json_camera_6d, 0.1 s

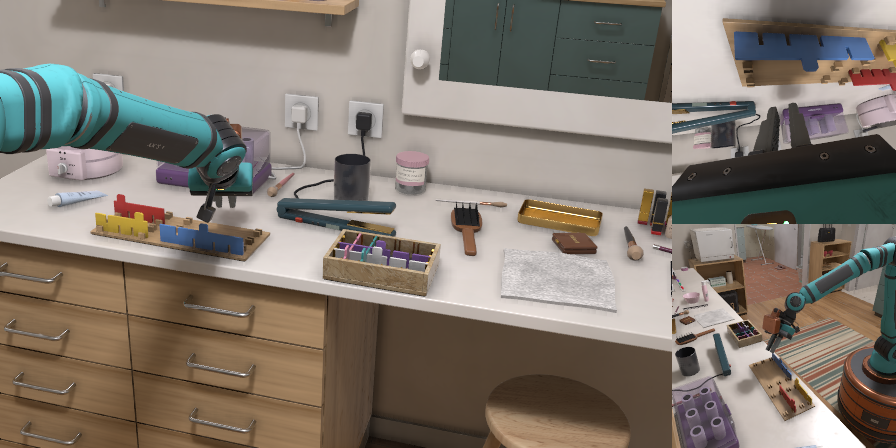R -209 -45 1523, -4 37 93, -100 -1 -4, 14. Camera 690, 3 -91 -41
{"arm": {"position": [-0.209, -0.045, 1.523], "rotation": [0.006, 0.929, -0.370, -0.999, -0.011, -0.043], "gripper": 0.014}}

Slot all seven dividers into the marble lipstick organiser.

{"arm": {"position": [-0.254, -0.050, 1.530], "rotation": [0.173, 0.923, -0.343, -0.961, 0.081, -0.266], "gripper": 0.014}}
